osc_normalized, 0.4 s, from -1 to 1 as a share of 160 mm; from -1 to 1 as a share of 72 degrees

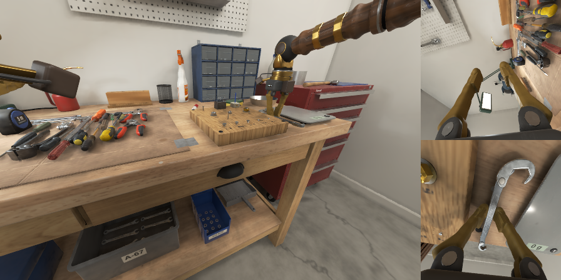R 554 -463 24, 0 0 -100, 0 -100 0, 12. L 459 131 184, 99 14 0, 0 0 -100, 36. Camera 173 -37 172, 82 -36 -44, -40 -92 1

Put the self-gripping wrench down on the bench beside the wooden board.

[0.002, -0.001, -0.032, 0.001, -0.001, -0.003, 1.00, 0.000, 0.000, 0.000, 0.000, 0.000, 0.000, 0.28]
